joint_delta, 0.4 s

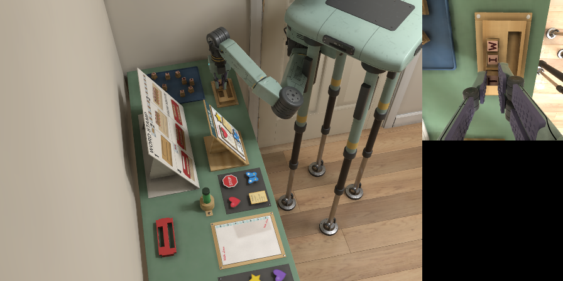R joints -120 92 66 126 74 108 30, 418 303 873, 0 0 -100, -64 -77 0, 15. Torso joints 558. Base. Camera -524 1391 2316, 42 -45 -79, -77 -64 -5

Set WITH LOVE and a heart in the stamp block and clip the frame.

R504472508510526509500494 T503 B500500500
